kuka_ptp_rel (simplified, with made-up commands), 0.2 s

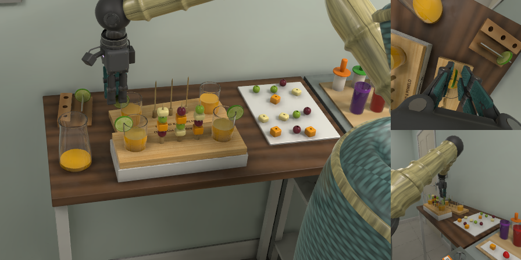R joints 124 3 51 77 -46 -69 -20, 813 125 113, 0 -1 -100, 96 -29 0, 20. Torso joints 538. Base. Camera -300 770 955, 62 -51 -59, -60 -80 7

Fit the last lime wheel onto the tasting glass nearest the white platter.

PTP_REL {A1 0.11, A2 0.01, A3 0.03, A4 -0.03, A5 0.07, A6 -0.11, A7 -0.04}
